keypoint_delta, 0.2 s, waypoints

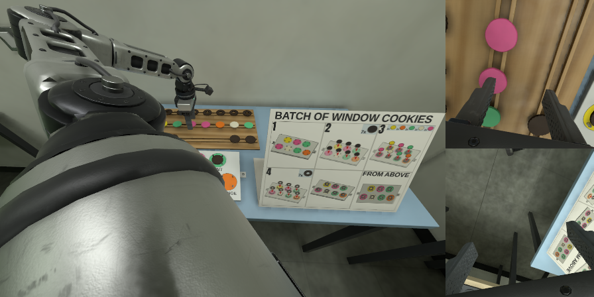R 306 99 -61, 0 100 0, -54 0 84, 110. L -133 433 514, 0 100 0, -4 0 -100, 58. Base. Head 57 50. Camera 500, 0 77 64, 100 0 0

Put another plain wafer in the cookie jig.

R500500500 L500500499499500502500500502 B489500500 E500500
